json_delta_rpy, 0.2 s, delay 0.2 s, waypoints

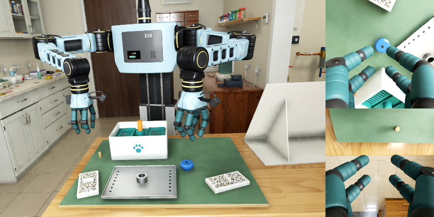R 480 -118 115, 0 -1 -100, 98 22 0, 32, tips 18 -24 131, 19 25 131, -19 23 131, -19 -24 131. L 530 281 138, -1 -2 -100, 83 -56 0, 18, tips 19 17 131, 19 -17 131, -19 -17 131, -19 17 131. Base. Camera 1170 359 416, -93 -24 -29, -24 97 -4

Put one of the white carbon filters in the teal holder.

{"right": {"position": {"x": 0.0, "y": -0.7, "z": -0.2}, "rotation": {"roll": 0.0, "pitch": -0.2, "yaw": -0.1}, "index": {"index_x": 0.0, "index_y": 1.4, "index_z": 0.1}, "middle": {"middle_x": 0.0, "middle_y": -0.7, "middle_z": -0.5}, "ring": {"ring_x": 0.0, "ring_y": 0.3, "ring_z": 0.2}}, "left": {"position": {"x": 44.0, "y": 85.9, "z": -41.1}, "rotation": {"roll": 0.4, "pitch": -0.1, "yaw": -19.5}, "thumb": {"thumb_x": 0.0, "thumb_y": -0.5, "thumb_z": 0.3}, "index": {"index_x": 0.0, "index_y": -0.3, "index_z": 0.1}, "middle": {"middle_x": 0.0, "middle_y": 0.0, "middle_z": 0.3}, "ring": {"ring_x": 0.0, "ring_y": 0.5, "ring_z": -0.2}}, "base": {"forward": 0.0, "left": -0.1, "turn_left": 0.0}}
